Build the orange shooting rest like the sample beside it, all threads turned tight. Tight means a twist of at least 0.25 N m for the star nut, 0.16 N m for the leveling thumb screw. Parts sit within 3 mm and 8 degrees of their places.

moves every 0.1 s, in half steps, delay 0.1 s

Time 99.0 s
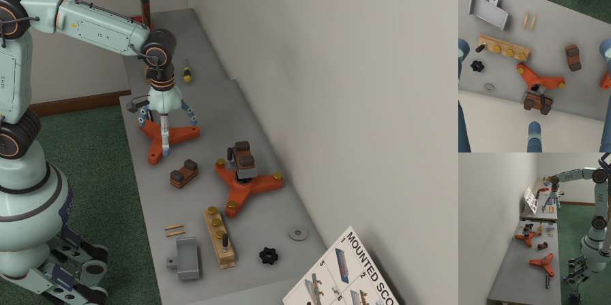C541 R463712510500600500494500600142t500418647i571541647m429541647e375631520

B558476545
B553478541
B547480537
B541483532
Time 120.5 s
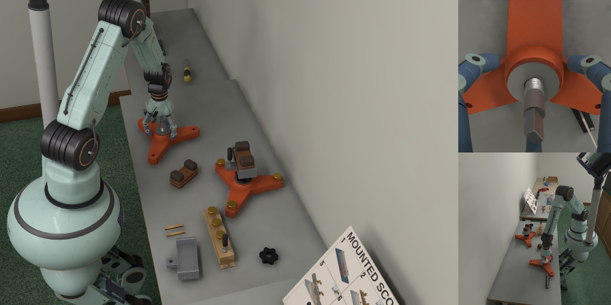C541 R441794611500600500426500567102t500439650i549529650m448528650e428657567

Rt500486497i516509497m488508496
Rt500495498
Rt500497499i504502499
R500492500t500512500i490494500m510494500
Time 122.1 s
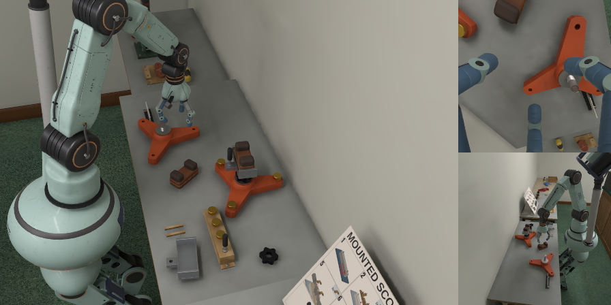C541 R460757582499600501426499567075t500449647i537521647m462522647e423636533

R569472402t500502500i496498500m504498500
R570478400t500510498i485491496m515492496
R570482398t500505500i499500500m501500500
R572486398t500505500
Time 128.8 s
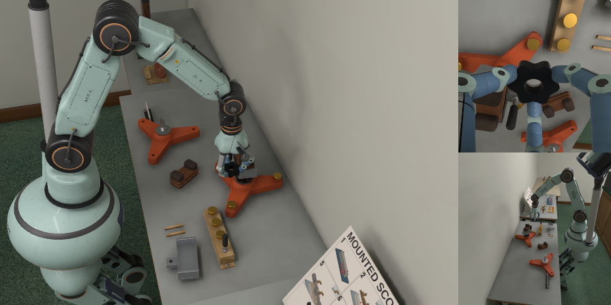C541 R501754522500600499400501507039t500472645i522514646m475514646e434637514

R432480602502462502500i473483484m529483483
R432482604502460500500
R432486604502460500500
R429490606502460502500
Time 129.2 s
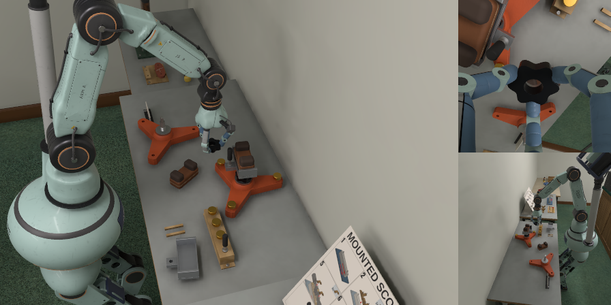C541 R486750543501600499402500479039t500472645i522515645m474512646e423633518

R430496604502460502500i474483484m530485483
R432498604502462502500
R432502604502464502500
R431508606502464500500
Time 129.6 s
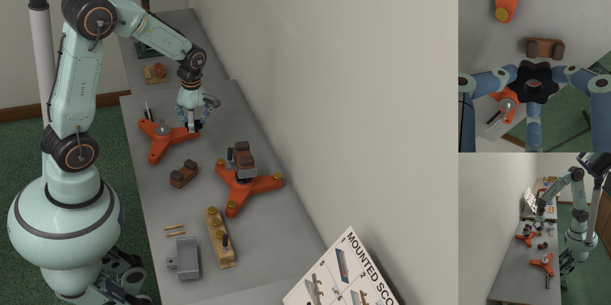C541 R471748565500600499412500452039t500472645i522514645m475513646e419632522

R429514606502464500500
R430518604502464502500
R432526602502464502500
R434536601504464503500
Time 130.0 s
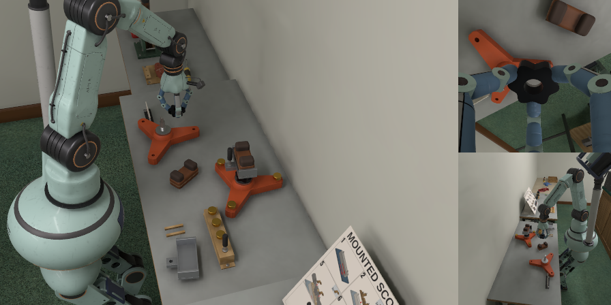C541 R456751587501600499428499430039t500472645i522514645m475513646e419634531

R440548592504468501500
R450556575502474500500
R464562554502480500500
R479562532502488500500i474482484m531485483
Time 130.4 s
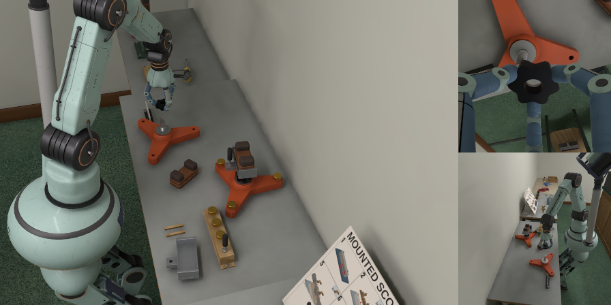C541 R444760606500600499447500415039t500472645i522514645m475513646e420640546

R491550514502494502500
R497536505
R500518500
Ri472485484m529483483
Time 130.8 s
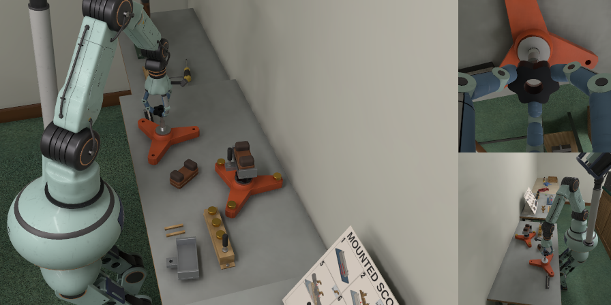C541 R441771611499600500452499412039t500472645i524512645m476515646e422645554

R500500500
hold
hold
R502504502
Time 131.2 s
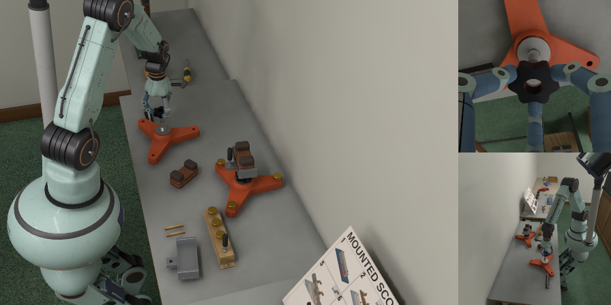C541 R441772610499600500452500412039t500472645i523513645m476515646e423646554

R502508502
R502510500
R502510500
R500510500i472485484m528482483
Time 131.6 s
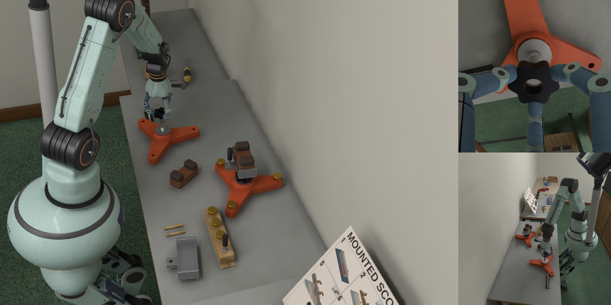C541 R441773611499600500452500412039t500472645i523513645m476515646e423646555

R500510500
R500510500
R500510500
R500510500
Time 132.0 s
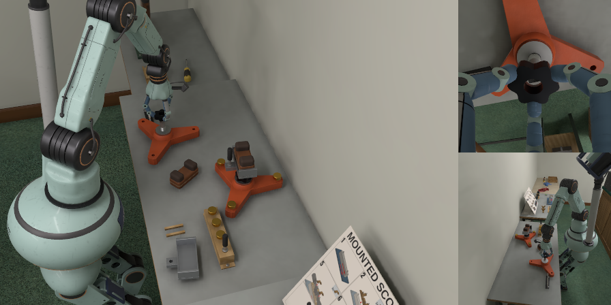C541 R441776611499600500452500412039t500472645i523513645m475514646e424647557

R500510500
R500510500
R498512500
R498512500
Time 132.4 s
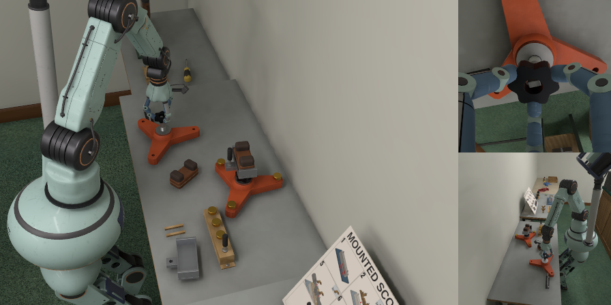C541 R441778611499600500452500412039t500472645i523513645m475514646e424649558

R500510500
R502508500500500498500
R500510500
R500510500
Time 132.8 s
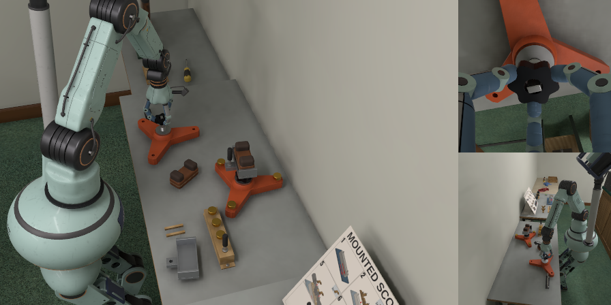C541 R441780611500600500452500412039t500472645i523513645m475514646e425650559

R500510500
R500510500
R500512500
R500510500
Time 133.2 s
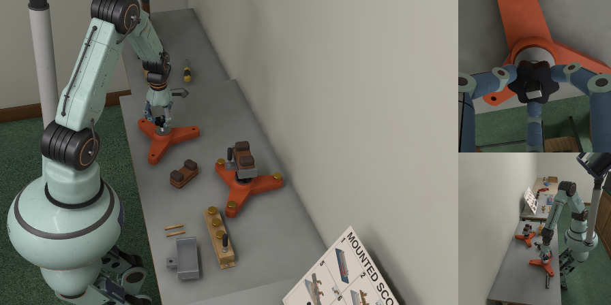C541 R441783611500600500452500412039t500472645i523513645m475514646e425651560

R500510500
R500510498i473485485
R500510498
R500510500
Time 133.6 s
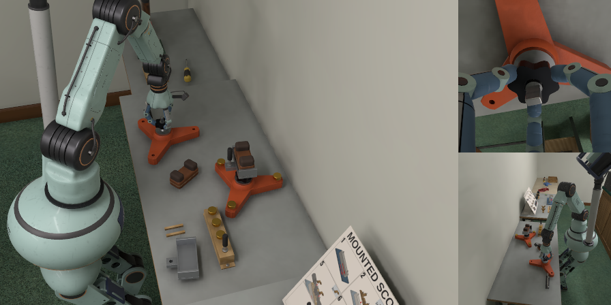C541 R441785611500600500452500412039t500472645i523513646m475514646e426652562

R500510500
R500510500
R500510500
R500510500
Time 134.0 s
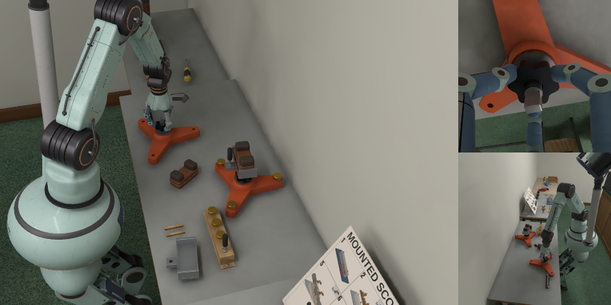C541 R441787611500600500452500412039t500472645i523513646m475514646e426653563

R500510500
hold
R500500500
hold
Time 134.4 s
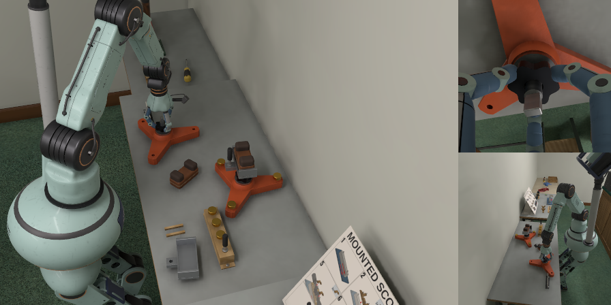C541 R441788611500600500452500412039t500472645i523513646m475514645e427654564

hold
R500500500
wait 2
R500500500500530500500
R500500500500562502500
R500500500500588502500
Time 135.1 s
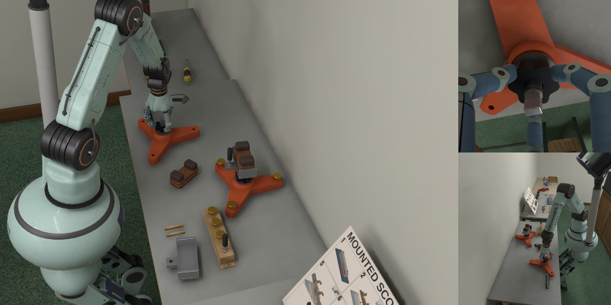C541 R441788611500600500445500417039t500472645i523513646m476514646e427654563

R500500500500608500500
R500500500498618500500t499522490m529481482
R502500500500618502500
R502500500500618502500
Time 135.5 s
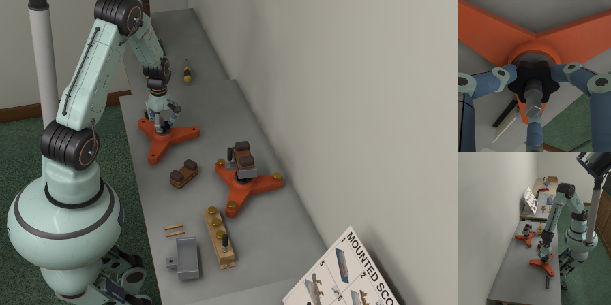C541 R441788611500600500403500476039t500472645i523513646m476514646e427654563

R502500500500618500500
R502500500500618500500
R502500500500618502500
R502500500500618502500
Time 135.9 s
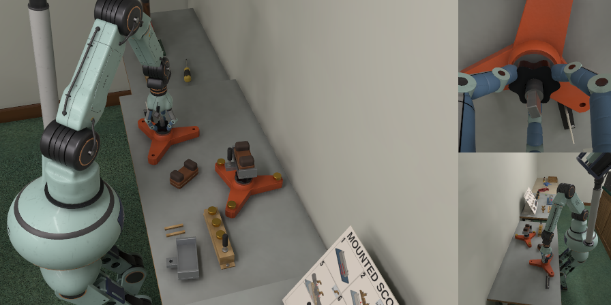C541 R441788611500600500420500560039t500472645i524513646m476514646e427654564

R502500498500618500500
R502500498500618500500
R502500498500620500500
R502500498500618500500t499521491i471486484
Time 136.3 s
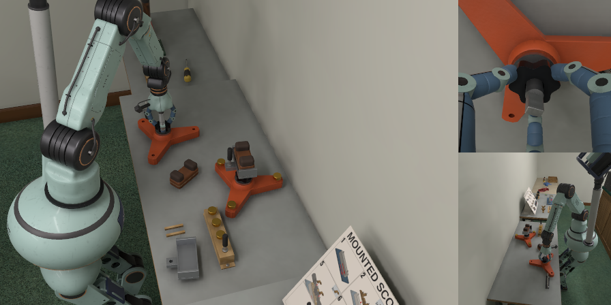C541 R441788611500600500495500600039t500472645i524513646m476514645e427654564

R500500498500618500500
R500500498500618500500
R500500498500616500500
R500500498500618500500
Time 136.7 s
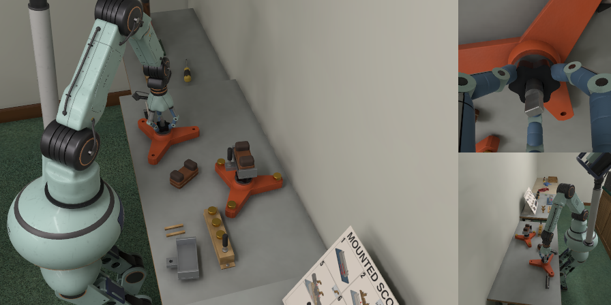C541 R441788611500600500574500567039t500472645i524513646m476514645e427654564

R500500498502618500500
R500500498502620500500
R500500498500618502500
R500500498500618502500
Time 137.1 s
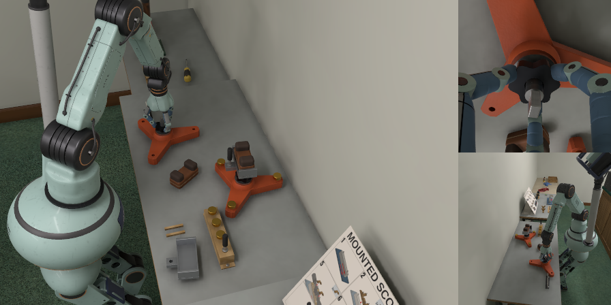C541 R441788611500600500599500486039t500472645i524513646m476514645e427654564

R500500498500618500500
R500500500500618500500
R500500500500616500500t500517493i477490489m521484488
R500500500500598500500t500506498i492496497m508494497
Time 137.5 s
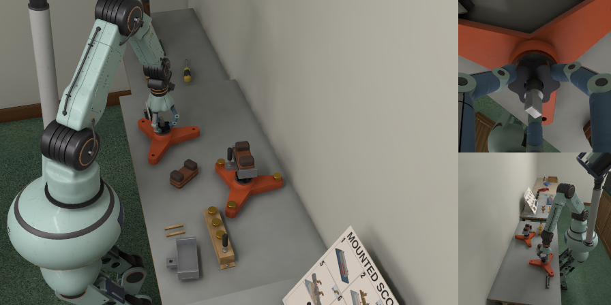C541 R441788611500600500552500415039t500472645i524513646m476514645e427654564

R500500500500576500500t500499500i501500500m500501500
R500500500500542500500t500497500i503501500m498502500
R500502500500514500500t500495500i504503500m496502500
Rt500490500i510507500m491504500
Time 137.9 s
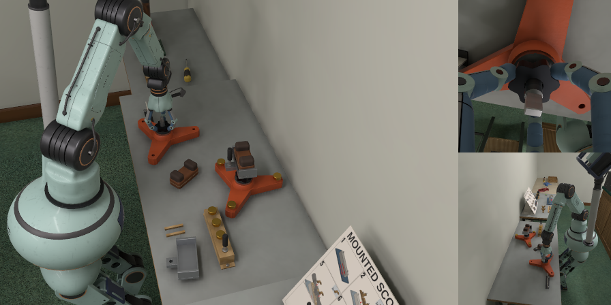C541 R441788611500600500498500400044t500469646i526514646m475516646e427654564

Rt500491501i508506500
Rt500496501
R500500500500496500500m498501501
R500500500500472500500
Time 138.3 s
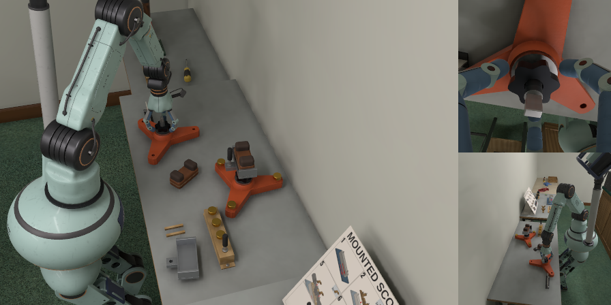C541 R441788611500600500497500400063t500460646i534520646m467519646e427654564

R500500500500442500500
R500500500500414500500
R500500500500396500500
R500500500500388500500t500499500
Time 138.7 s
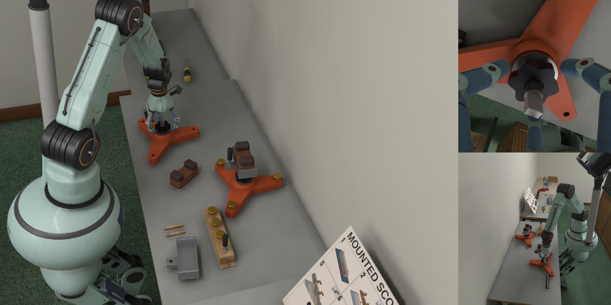C541 R441788611500600500536500407063t500461647i535520646m466520647e427654564

R500500500500384500500
R500500500500384498500
R500500500500384498500
R500500500500384500500
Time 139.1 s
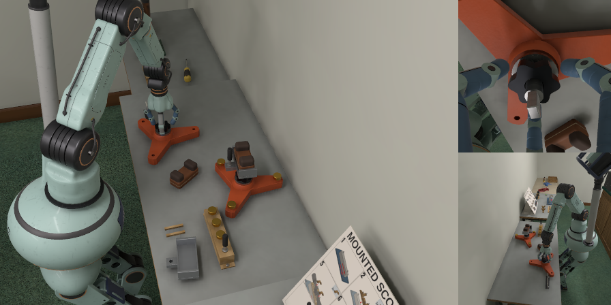C541 R441788611500600500594500465063t500460647i535520646m466520647e427654564

R500500500500386500500
R500500500500386500500
R500498500500384500500
R500500500500384500500
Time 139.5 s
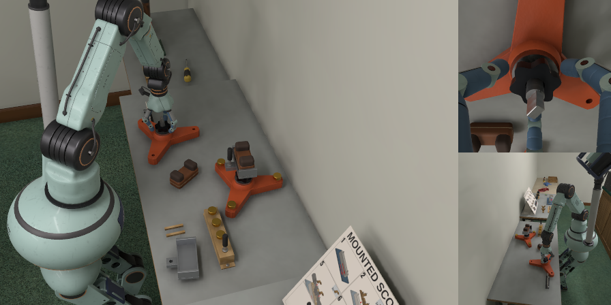C541 R441788611500600500588500548063t500460647i535520646m466520647e427654564

R500500500500386498500
R500500500500386498500
R500500500500384500500
R500500500500384500500
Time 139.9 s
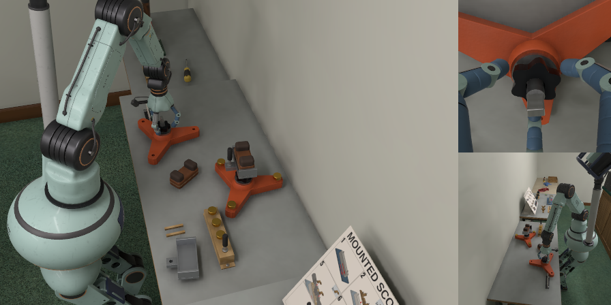C541 R441788611500600500521500598063t500460647i535520646m466520647e427654564

R500500500500384498500
R500500500500386498500
R500500500500386500500
R502500500498384500500
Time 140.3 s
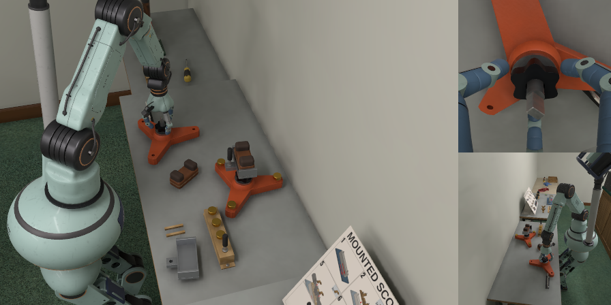C541 R441788611500600500440500580063t500460647i535520646m466520647e427654564

R500500500500386498500
R500500500500386498500
R500500500500388500500t500506500i495497500m506497500
R500500500500404500500t500512500i490494500m511494500
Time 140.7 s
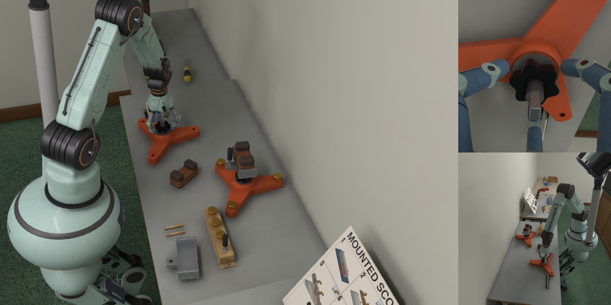C541 R441788611500600500400500506063t500460647i535520646m466520647e427654564

R500500500500426500500t500512500i490494500m511494500
R500500500500458500500t500505500i491495500m500500499
Rt500498500i496498500m498501499
R500500498500498500500t500505498i495497498m508495497
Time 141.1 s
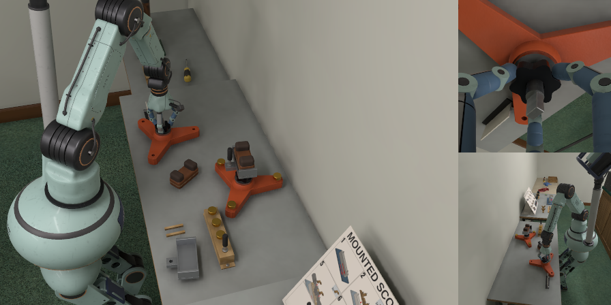C541 R441788611500600500412500453044t500471647i526515647m474516647e427654564

R500500500t500515495i485491493m520488493
Rt500524491i475485486m529483486
Rt500525489i471483483m531482483
R500500500500506500500t500522490i474485485m528484485
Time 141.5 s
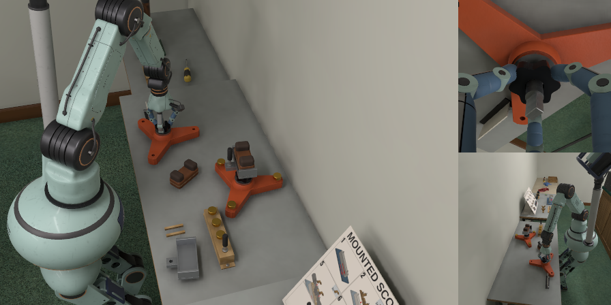C541 R441788611500600500412500452040t500473646i524514646m475514646e427654564

R500500500500530500500t500520491i477486487m526485486
R500500500500558500500t500518492i478487489m524486488
R500500498500584500500t500517493i479488490m523486489
R500500498500604500500m522486489
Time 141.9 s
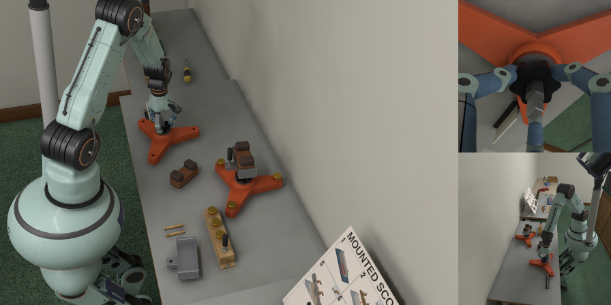C541 R441788611500600500404500473039t500473646i524514646m476515646e427654564

R500500500500612500500i480489490
R500500500500616502500t500516493
R500500500500616502500m521487490
R500500500500616500500t500516494
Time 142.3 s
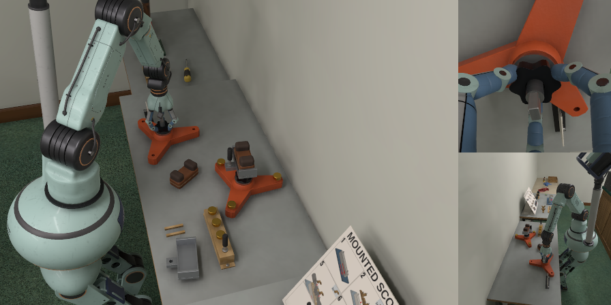C541 R441788611500600500414500551039t500473646i524514646m476515646e427654564

R500500500500616500500
R500500500500616502500i478489489m521486489
R502500500500616502500
R502500500500616500500i479489490
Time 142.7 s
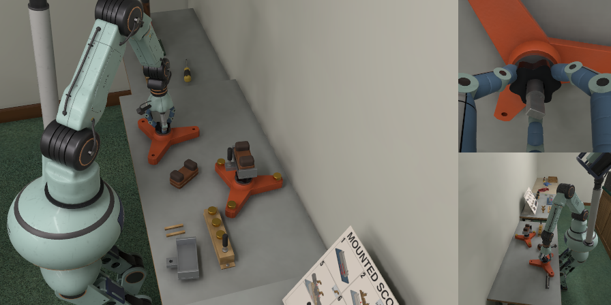C541 R441789611500600500482500598039t500473646i524514646m476515646e427654564

R500500500500616500500
R502500500500616500500
R502500500500616502500
R500500498500614500500i479491490m520487490
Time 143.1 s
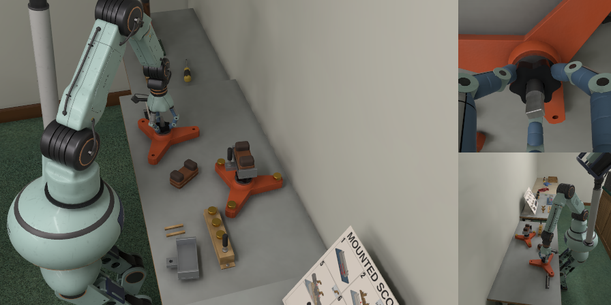C541 R441789611500600500563500577039t500473646i525513646m477515646e427654564

R502500498500614500500
R502500498500616500500
R502500498500616500500
R500500498500616500500
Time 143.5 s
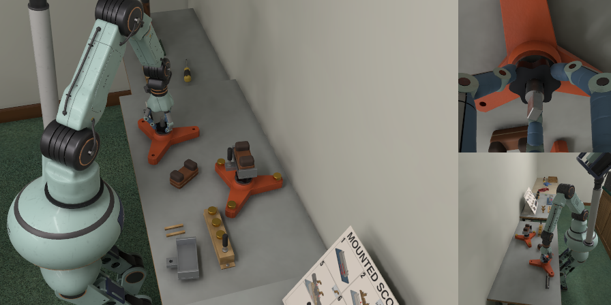C541 R441789611500600500600500503039t500472646i525513646m477515646e427655564

R500500498500616500500t501517493i478491490
R500498498500616500500
R502498498500616500500
R502500498500612500500t501513495i483493493m516490493
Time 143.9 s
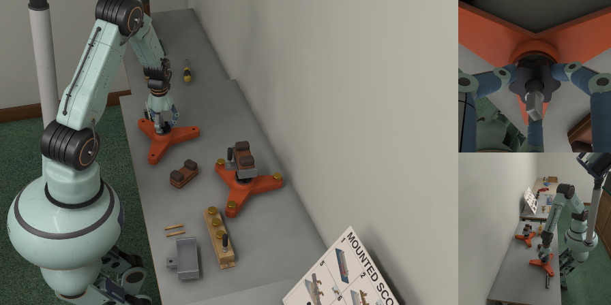C541 R441789611500600500567500426039t500472646i524513646m476515646e427654564

R500500498500598500500t500504498i494498498m506497498
R500498498500576500500t500499500i501500500m500501500
R500500498500542500500t500497500i503502500m498502500
R500500500500514500500t500496500i504503500m496503500
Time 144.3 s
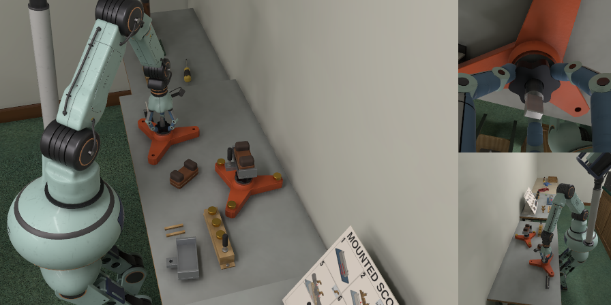C541 R441789611500600500502500400042t500471647i525513646m475515646e427654564

Rt500489500i509506500m490505500
Rt500489499m492504500
Rt500494500i505504500
R500500500500494500500t500499500
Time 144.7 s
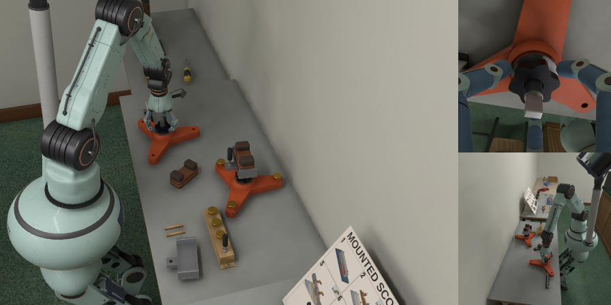C541 R441789611500600500496500400060t500461647i533518646m468519646e427654564

R500500500500472500500
R500500500500444500500t500501500
R500500500500414500500
R500500500500394498500
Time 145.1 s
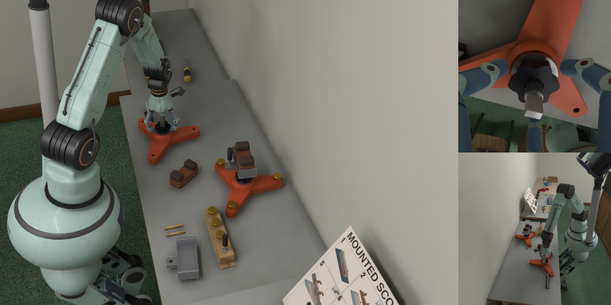C541 R441789611500600500517500402064t500460646i534520646m466520646e427654564

R500500500500388498500
R500500500500386500500
R500500500500386500500
R500500500500384500500
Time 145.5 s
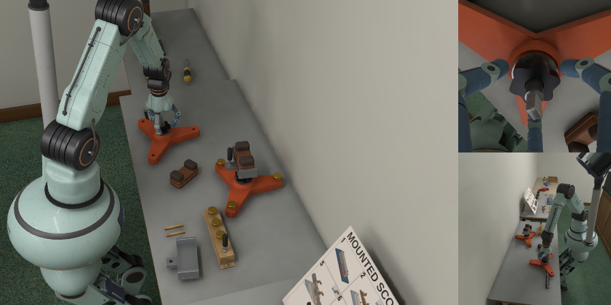C541 R441789611500600500583500445063t500460646i534520646m466520646e427654564

R500500500500386500500
R500500500500386500500
R500500500500384500500
R500500500500384500500
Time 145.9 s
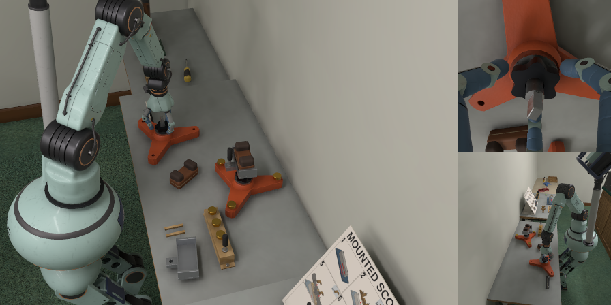C541 R441789611500600500596500527063t500460646i534520646m466520646e427654564

R500500500500384498500
R500500500500386498500
R500500500500386500500
R502500500500384500500
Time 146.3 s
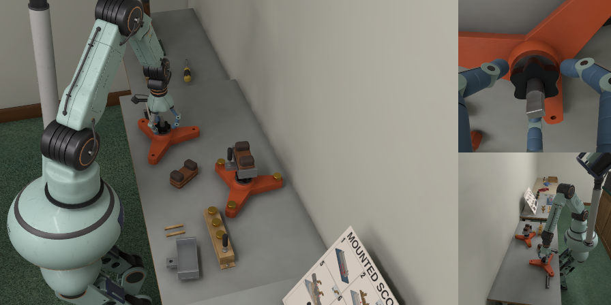C541 R441789611500600500542500591063t500460646i534520646m466520646e427654564

R502500500500384500500
R500500500500384500500
R498500500500386498500
R500500500500386498500
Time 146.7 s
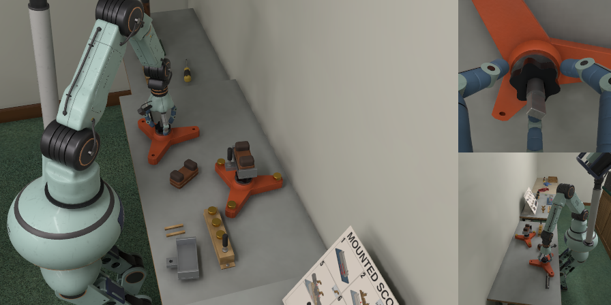C541 R441789611500600500458500591063t500460646i534520646m466520646e427654564

R500500500500386500500
R500500500500386500500
R500500500500386498500
R500500500500388498500t500506500i495497500m505497500
